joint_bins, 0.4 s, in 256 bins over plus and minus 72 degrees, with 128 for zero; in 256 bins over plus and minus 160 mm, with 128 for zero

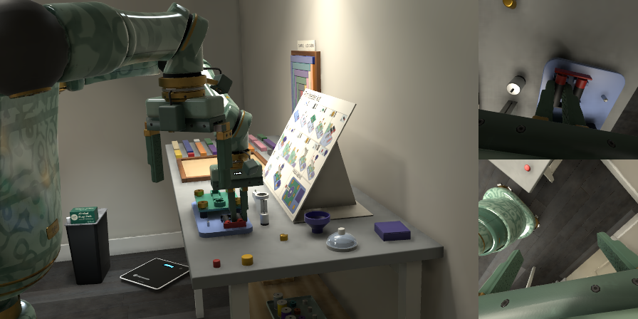R joints 112 43 -94 114 136 -110 43, 443 -173 217, 0 0 -100, 89 -46 0, 110. L joints 106 30 -124 94 113 -69 1, 506 171 29, 1 0 -100, -99 -17 -1, 13. Torso joints 288. Base. Camera 532 -935 414, -2 97 -22, 100 0 -5

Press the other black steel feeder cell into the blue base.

128 128 128 128 128 128 128 255 126 128 128 127 127 129 128 0 128 128 128 128
